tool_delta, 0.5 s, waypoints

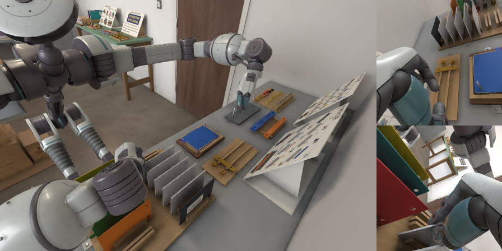R -124 488 395, 31 83 46, -53 -25 81, 0, tips 21 45 153, 35 60 154, 9 54 86. L 255 423 677, 0 100 0, 30 0 95, 12, tips 24 -35 133, 26 -81 135, 8 -54 93. Base. Camera 584, 4 62 79, 100 -6 0

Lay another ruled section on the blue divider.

R496501491500500500500t506522492i494485493m500501494 L500500500500500500499t500500500i500500500m500499499 B500500500
